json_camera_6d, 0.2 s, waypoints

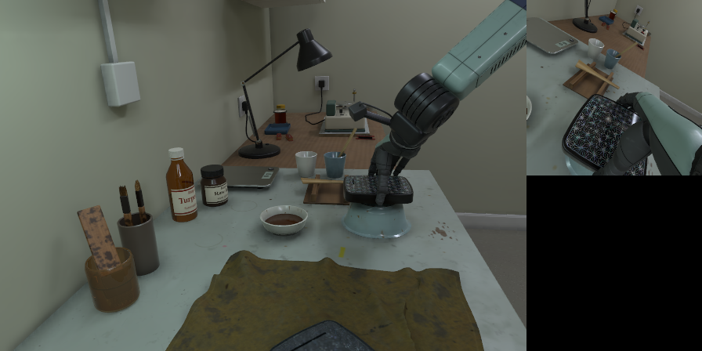R 241 25 792, -14 91 39, 18 -37 91, 96, tips 15 -19 119, 21 112 121, 5 111 122, -12 110 120, -29 107 101. Camera 384, -6 -94 -33
{"arm": {"position": [0.241, 0.025, 0.792], "rotation": [-0.973, -0.201, 0.112, 0.181, -0.367, 0.912], "gripper": 0.096, "thumb": [0.015, -0.019, 0.119], "index": [0.021, 0.112, 0.121], "middle": [0.005, 0.111, 0.122], "ring": [-0.012, 0.110, 0.120], "little": [-0.029, 0.107, 0.101]}}

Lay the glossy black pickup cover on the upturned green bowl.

{"arm": {"position": [0.241, 0.026, 0.793], "rotation": [-0.973, -0.201, 0.112, 0.180, -0.366, 0.913], "gripper": 0.096, "thumb": [0.013, -0.011, 0.121], "index": [0.021, 0.102, 0.124], "middle": [0.004, 0.107, 0.123], "ring": [-0.012, 0.107, 0.121], "little": [-0.028, 0.105, 0.102]}}
